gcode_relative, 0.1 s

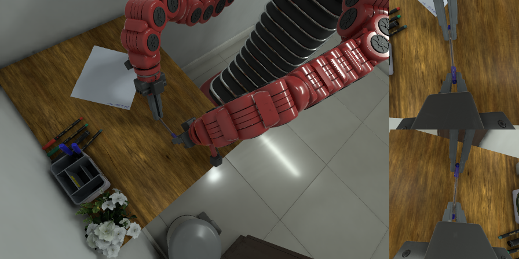R 719 15 803, 15 46 -87, 99 0 17, 6. L 719 117 802, 16 -33 -93, -99 1 -17, 10. Camera 870 235 1400, -33 -17 -93, -75 64 15

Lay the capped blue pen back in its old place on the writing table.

T1 G91 G1 X0.0 Y0.0 Z0.0 A0.0 B0.0 C0.0 S0.3
T2 G91 G1 X-0.5 Y0.5 Z-1.4 A0.0 B0.0 C0.0 S0.0
